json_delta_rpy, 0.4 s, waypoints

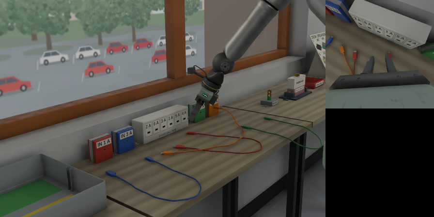R 624 144 837, 44 24 -87, 49 -87 0, 32. Base. Camera -221 1237 1255, 65 -71 -27, -75 -66 -4

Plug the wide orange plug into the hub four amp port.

{"arm": {"position": {"x": -38.0, "y": 152.6, "z": -18.2}, "rotation": {"roll": 0.0, "pitch": 0.2, "yaw": 16.5}, "grip": 0.33}, "base": {"forward": 0.0, "left": 0.1, "turn_left": 0.0}}
